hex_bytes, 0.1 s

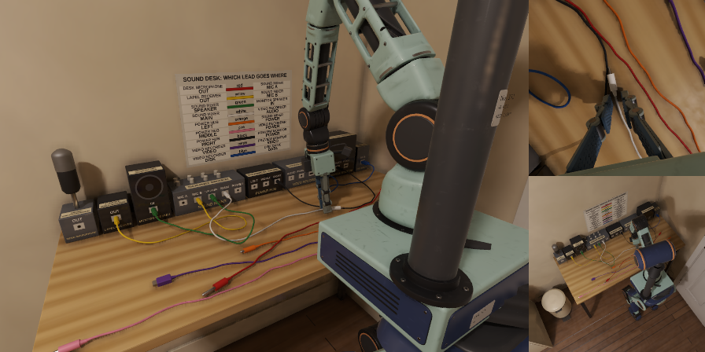R 181 414 806, 17 99 2, 16 0 -99, 19. Base. Camera 437, -1 36 93, 100 2 0

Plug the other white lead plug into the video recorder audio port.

85180680E800800800DB9800800800
